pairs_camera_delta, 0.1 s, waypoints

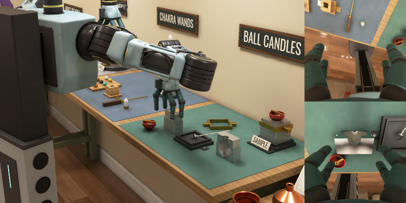R 58 32 1607, 0 95 32, 51 28 -81, 88, tips 19 -52 131, 19 52 131, -19 52 131, -19 -52 131. L -164 -248 1776, 1 94 33, 73 22 -65, 112, tips 19 66 131, 19 -66 131, -19 -66 131, -19 66 131. Camera 643, -1 -94 -33

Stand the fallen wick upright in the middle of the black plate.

R: position x=+120 y=+0 z=-49 rotation rx=-7.9 ry=+6.5 rz=+21.3 grip=-1 thumb thumb_x=+0 thumb_y=+0 thumb_z=+0 index index_x=+0 index_y=+0 index_z=+0 middle middle_x=+0 middle_y=+0 middle_z=+0 ring ring_x=+0 ring_y=+0 ring_z=+0 | L: position x=+1 y=+0 z=+0 rotation rx=+0.0 ry=+0.0 rz=-0.1
